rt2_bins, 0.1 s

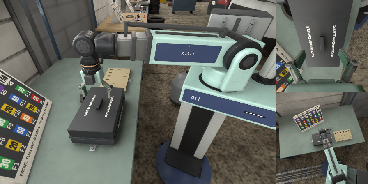R 304 -450 148, 0 0 -100, -38 93 -1, 96. Base. Camera 646 -88 537, -71 -35 -62, -44 90 0

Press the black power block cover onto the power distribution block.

0 128 128 140 128 128 128 1 128 128 128
